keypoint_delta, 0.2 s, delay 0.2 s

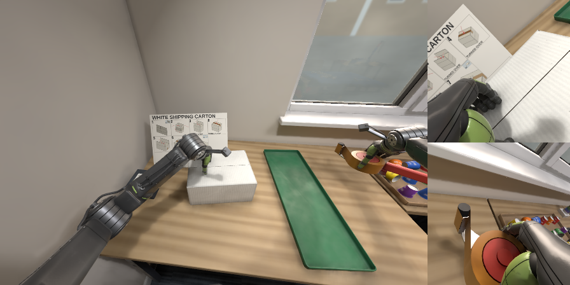R 666 451 452, -2 100 8, 76 -3 64, 96, tips 15 -8 123, 22 112 121, 5 109 125, -13 105 122, -28 101 104. L -31 469 435, 1 100 0, -15 0 -99, 57, tips 15 -12 124, 20 -85 125, 4 -83 125, -12 -86 122, -28 -88 109. Base. Head -5 38. Camera 617, 0 61 79, 100 0 0

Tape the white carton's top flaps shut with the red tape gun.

R453482550559513503458480552t495521501i498466507m500484501r503493502l500500500 L499512500499499492500502501t501502501i500500500m500498501r500500500 B500500500 E500500
